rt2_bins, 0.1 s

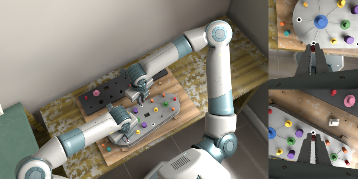R 459 -164 106, 0 0 -100, 0 -100 0, 10. L 376 8 106, 0 0 -100, 0 -100 0, 11. Base. Camera 37 157 1292, 37 -26 -89, -69 -72 -8

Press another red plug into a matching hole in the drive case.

0 128 128 122 128 128 128 254 128 128 122 128 128 128 255 128 128 128
